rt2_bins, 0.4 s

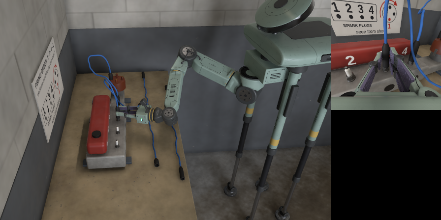R 869 -57 141, 86 -50 -10, -50 -87 1, 18. Base. Camera 1009 1199 1091, -22 -77 -60, -96 27 2

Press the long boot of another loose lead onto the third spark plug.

0 128 128 129 128 128 128 254 128 128 128
